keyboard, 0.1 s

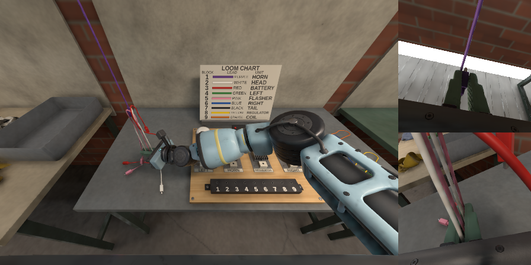R -227 444 336, -88 34 34, 36 -1 93, 3. L -222 -366 302, -1 -50 87, -100 0 -1, 11. Base. Head 0 45. Camera 543, 0 70 71, 100 0 0

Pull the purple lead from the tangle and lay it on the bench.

R> z3 L> x11
